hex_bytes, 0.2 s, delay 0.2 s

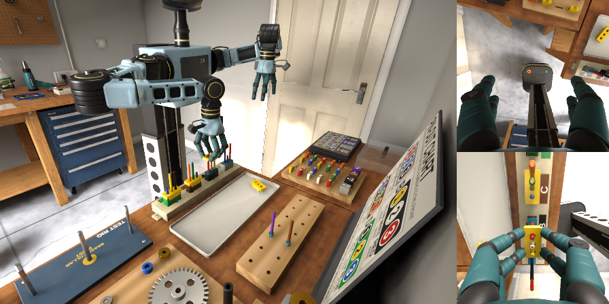R -52 364 691, -1 100 0, -78 -1 62, 21, tips 19 -19 130, 19 18 131, -19 18 131, -19 -19 130. L 152 221 964, 0 100 0, -48 0 -88, 112, tips 19 66 131, 19 -66 131, -19 -66 131, -19 66 131. Base. Camera 482, 1 46 89, 100 -2 0

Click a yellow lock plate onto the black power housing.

8077FD8BD800800800F31800800800800800800800800800800800800800800800800800800000800800800800800800800800800800800800800800800
